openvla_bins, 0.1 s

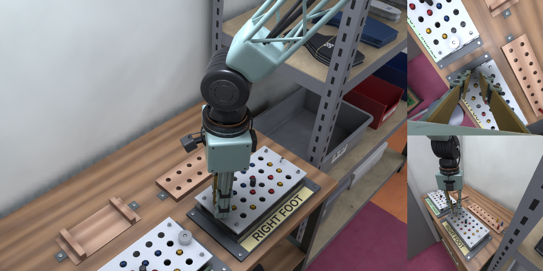R 40 152 953, -1 74 67, -10 -67 74, 28. Base. Camera 1688, 1 -74 -68

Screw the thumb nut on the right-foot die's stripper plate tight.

128 128 128 128 128 128 62 128 128 128
